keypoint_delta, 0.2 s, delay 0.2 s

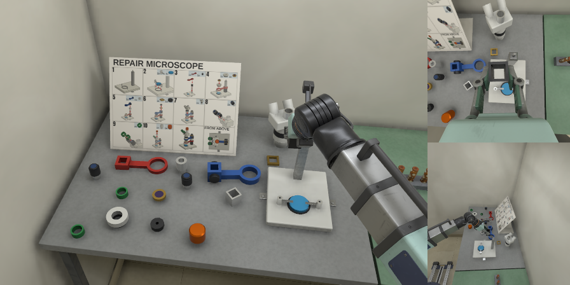R 219 654 751, 3 77 64, 100 0 -5, 33. Base. Camera 891, 0 67 74, 100 -1 0

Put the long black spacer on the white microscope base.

R538471543518498503498498499 B500500500
